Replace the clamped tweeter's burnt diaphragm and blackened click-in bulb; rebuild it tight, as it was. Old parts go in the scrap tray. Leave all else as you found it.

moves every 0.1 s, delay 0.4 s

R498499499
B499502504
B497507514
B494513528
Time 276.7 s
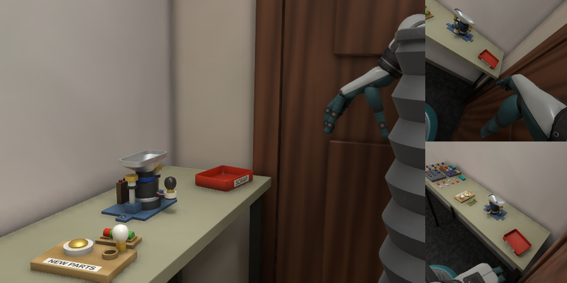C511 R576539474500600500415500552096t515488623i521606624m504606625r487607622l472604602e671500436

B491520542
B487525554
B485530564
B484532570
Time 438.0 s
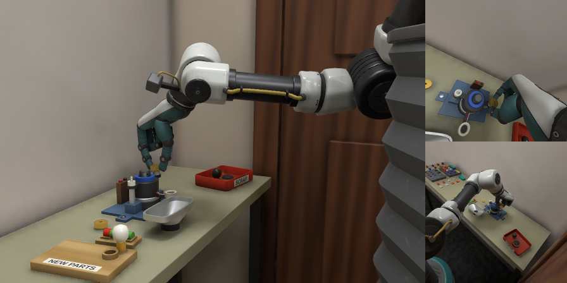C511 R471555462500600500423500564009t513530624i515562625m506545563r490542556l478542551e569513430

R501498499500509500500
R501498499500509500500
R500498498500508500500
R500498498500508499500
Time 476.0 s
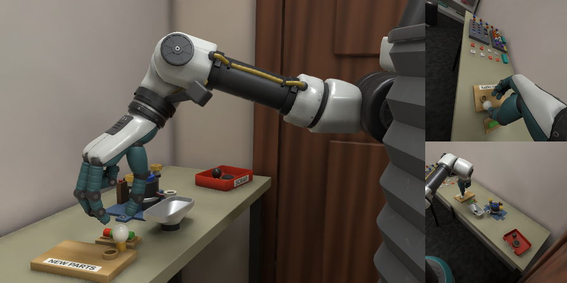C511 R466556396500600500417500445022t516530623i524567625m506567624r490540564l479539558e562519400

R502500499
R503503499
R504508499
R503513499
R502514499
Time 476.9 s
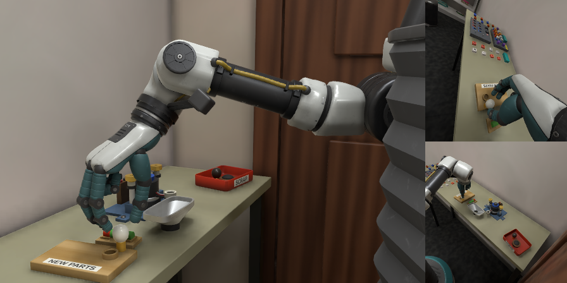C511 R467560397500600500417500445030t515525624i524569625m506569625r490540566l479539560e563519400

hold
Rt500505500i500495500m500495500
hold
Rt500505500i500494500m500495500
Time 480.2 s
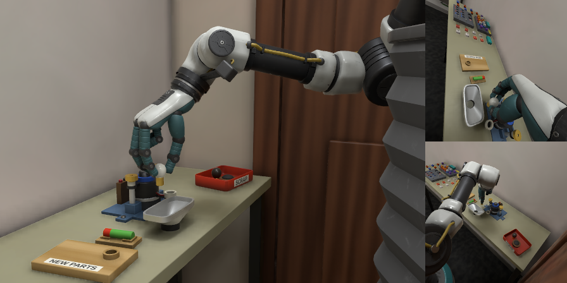C511 R478549439500600499410500457015t515531624i524561625m506561625r490543556l478542551e580502448

hold
hold
hold
hold
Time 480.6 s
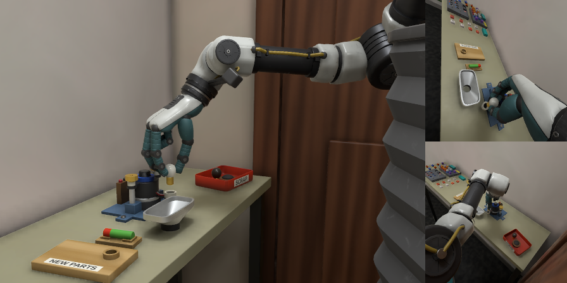C511 R480553446500600500409500459015t515531624i524561625m506561625r490543556l478542551e581500450

R499499499
R499500499
R500501499
R500502499
R500503499
R500503499
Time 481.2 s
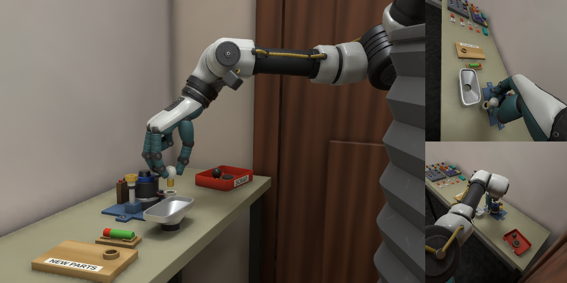C511 R480554446500600500409500459015t515531624i524561625m506561625r490543556l478542551e581501450

R500503499
R500503499
R500504499
R500504499
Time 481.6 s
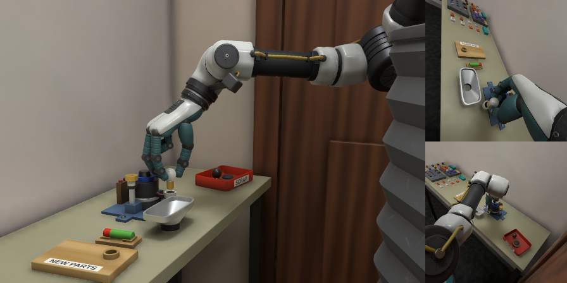C511 R480555446500600500409500459015t515531624i524561625m506561625r490543556l478542551e581502449

R500504499
R500504499
hold
R500501499
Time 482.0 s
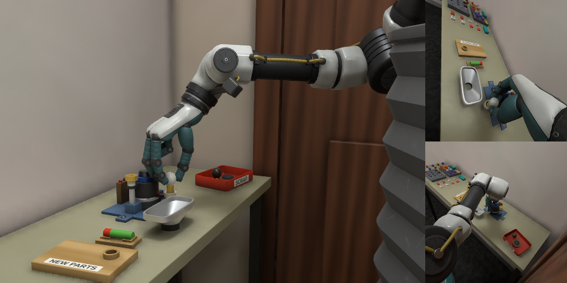C511 R480557446500600500409500459015t515531624i524561625m506561625r490543556l478542551e580503448

R500501499500500499500
hold
hold
R500503499t501519494
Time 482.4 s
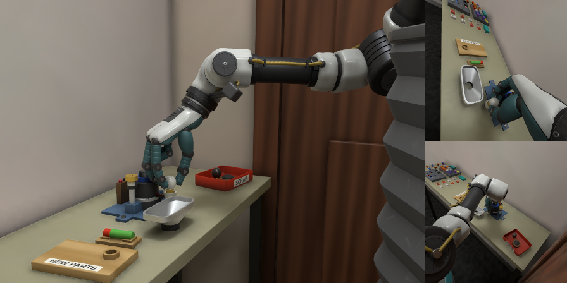C511 R480558446500600500409500459015t515531624i524560625m506561625r490543556l478542551e580503447

R501505499t501520493i498490496m500491496
R501507499t501521493
R501509500
hold
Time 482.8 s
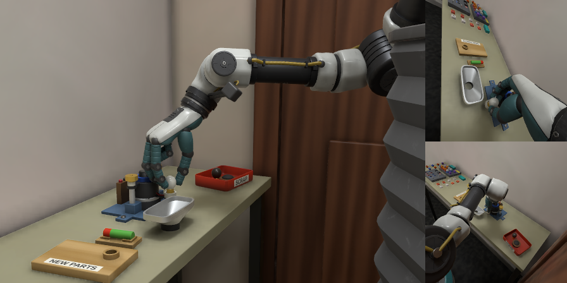C511 R480559446500600500409500459015t515531624i524560625m506561625r490543556l478542551e580503447

hold
R501510500t503524491i497489496m500489495
R501513499t503527490i497488496m499488495
R501513500
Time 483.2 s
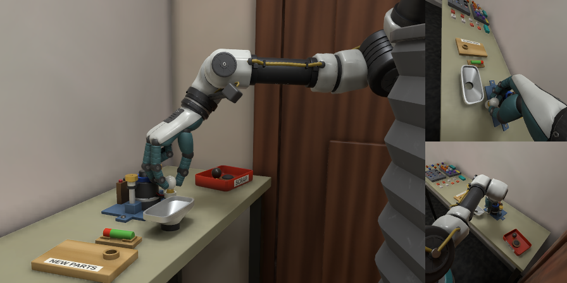C511 R480559446499600500409500459014t515531624i524560625m506560625r490543556l478542551e580504447

R501513500i498488496
Rm500489495
Rt502521491i498492497m500491496
hold
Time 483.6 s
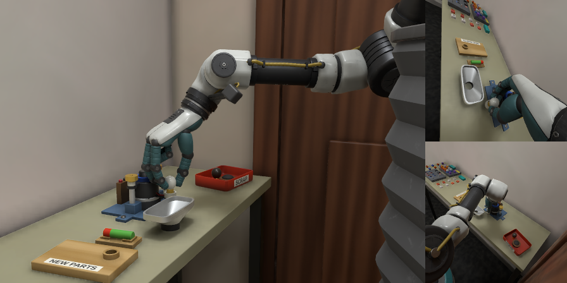C511 R480560446500600500409500459009t516534623i523557624m506559624r490543556l478542551e579505445

hold
hold
R500500500
R500495500
